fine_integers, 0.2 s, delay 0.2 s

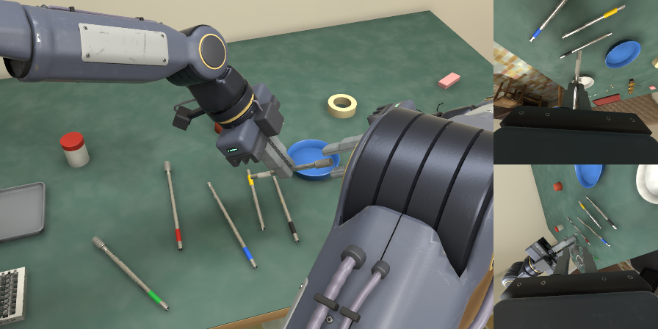R 629 -151 176, 0 85 -53, -31 -51 -81, 24. L 628 -75 137, 17 -51 -84, 99 9 14, 7. Camera 131 -233 655, 65 29 -70, 38 -92 -2
62949,-15074,17585,-21107,3329,1815,2369,62779,-7542,13743,18001,18986,-3608,665

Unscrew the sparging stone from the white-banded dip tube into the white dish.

62909,-13989,16874,-21020,3659,1992,2369,62757,-7531,13758,17960,18925,-3606,0
